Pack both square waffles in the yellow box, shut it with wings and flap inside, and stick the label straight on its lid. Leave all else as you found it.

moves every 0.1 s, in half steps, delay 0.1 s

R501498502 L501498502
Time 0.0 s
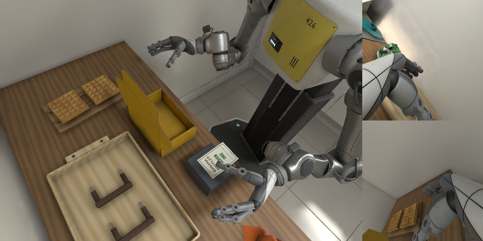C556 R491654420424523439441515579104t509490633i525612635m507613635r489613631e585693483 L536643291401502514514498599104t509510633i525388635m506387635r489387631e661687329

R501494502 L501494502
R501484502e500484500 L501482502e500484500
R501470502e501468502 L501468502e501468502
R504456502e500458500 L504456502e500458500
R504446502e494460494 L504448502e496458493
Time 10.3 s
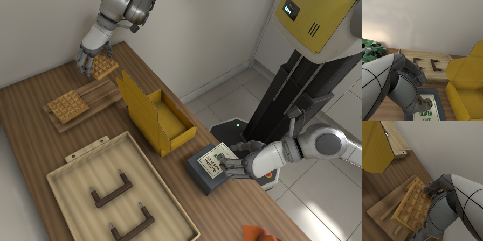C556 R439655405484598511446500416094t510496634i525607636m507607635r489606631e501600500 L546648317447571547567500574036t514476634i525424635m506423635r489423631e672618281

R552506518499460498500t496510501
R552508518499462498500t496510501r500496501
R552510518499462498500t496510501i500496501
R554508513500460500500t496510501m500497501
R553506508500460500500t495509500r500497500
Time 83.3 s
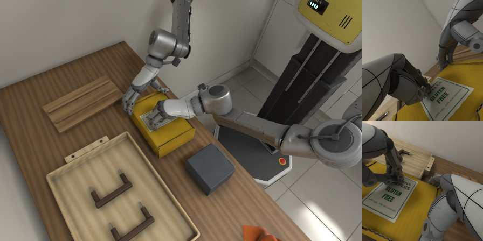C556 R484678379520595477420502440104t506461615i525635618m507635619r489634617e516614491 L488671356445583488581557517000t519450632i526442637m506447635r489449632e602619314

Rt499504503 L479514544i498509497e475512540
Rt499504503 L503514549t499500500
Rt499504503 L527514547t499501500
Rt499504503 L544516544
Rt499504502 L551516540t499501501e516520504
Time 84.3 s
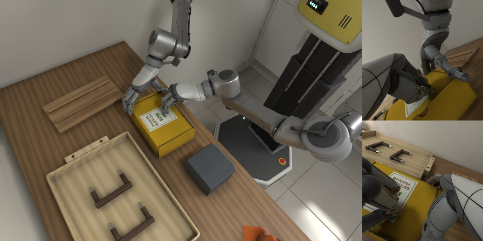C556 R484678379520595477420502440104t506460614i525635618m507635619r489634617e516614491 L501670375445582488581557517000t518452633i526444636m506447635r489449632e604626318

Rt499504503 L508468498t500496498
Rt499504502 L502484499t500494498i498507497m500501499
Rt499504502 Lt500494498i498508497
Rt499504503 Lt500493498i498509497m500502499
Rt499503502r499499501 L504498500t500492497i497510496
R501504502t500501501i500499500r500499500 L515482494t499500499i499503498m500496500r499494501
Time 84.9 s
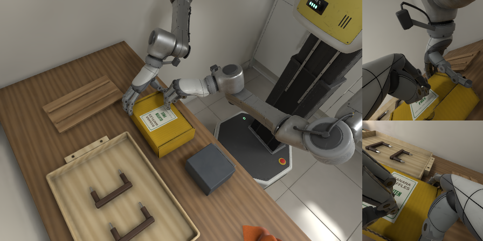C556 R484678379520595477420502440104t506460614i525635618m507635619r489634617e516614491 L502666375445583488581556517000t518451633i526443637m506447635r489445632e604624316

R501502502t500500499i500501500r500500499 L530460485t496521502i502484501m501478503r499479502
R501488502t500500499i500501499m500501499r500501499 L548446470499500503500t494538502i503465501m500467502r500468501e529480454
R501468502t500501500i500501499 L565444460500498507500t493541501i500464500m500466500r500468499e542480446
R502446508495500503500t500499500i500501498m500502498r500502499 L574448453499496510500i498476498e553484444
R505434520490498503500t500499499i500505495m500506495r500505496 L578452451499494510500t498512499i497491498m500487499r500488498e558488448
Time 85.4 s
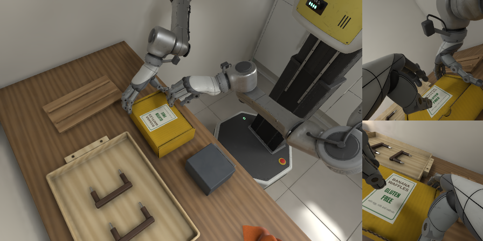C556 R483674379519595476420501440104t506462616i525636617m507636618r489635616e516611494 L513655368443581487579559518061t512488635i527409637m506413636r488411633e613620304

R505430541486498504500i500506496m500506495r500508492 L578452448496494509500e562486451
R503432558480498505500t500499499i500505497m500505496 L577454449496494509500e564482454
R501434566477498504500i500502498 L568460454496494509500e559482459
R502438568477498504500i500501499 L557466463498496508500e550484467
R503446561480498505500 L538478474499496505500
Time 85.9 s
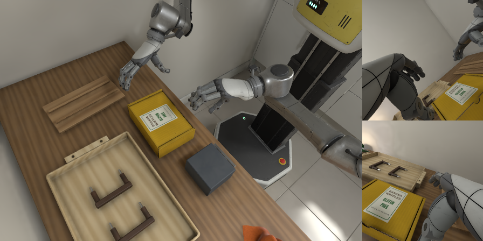C556 R483656392515591461421487440104t506461615i525642612m507642612r489643608e521603515 L532643354437575483573566520075t511495634i525404636m506404636r488403631e629616293

R501454550481498504500 L516492488
R502470531
R501488513496500500500
hold
hold
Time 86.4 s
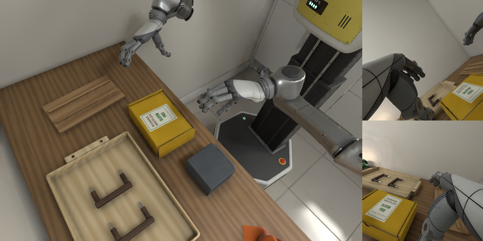C556 R483648401513587452422479441104t506461615i525643612m507642612r489643608e525600524 L534641352436574481571567521075t511495634i525404636m506404636r488403631e631615292

L504498500
hold
hold
R504498500 L504498500
L504498500
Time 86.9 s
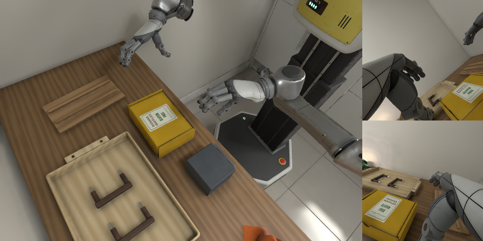C556 R483648401513587452422479441104t506461615i525643612m507642612r489643608e525600524 L535641352436574481571567521075t511495634i525404636m506404636r488403631e631615292

hold
hold
hold
hold
hold
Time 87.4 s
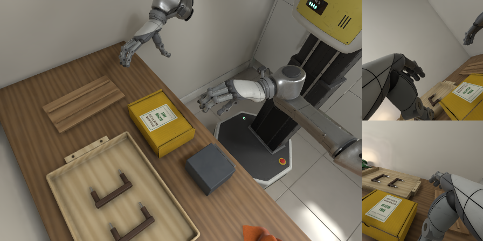C556 R484648401513587452422479441104t506461615i525643612m507642612r489643608e525600524 L535641352436574481571567521075t511495634i525404636m506404636r488403631e631616292

done
